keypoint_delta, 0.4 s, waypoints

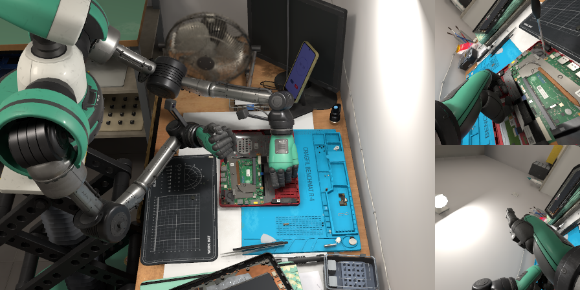R 3 1025 1164, 93 -37 1, -5 -16 -99, 0, tips 54 100 77, 23 46 56, 5 45 53, -13 42 46, -29 41 43. L 86 1236 1175, 0 100 1, 3 -1 100, 1, tips 18 -35 106, 18 -59 108, 7 -43 74, -10 -40 65, -21 -39 59. Base. Camera 1246, -4 68 73, 100 6 0

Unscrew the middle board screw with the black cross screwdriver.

R501504497498500511500500511t501500500i501502499m500502500r500502499l500501500 L500506500498500507498500498i498495504m500500501r500500499l500500499 B500500500
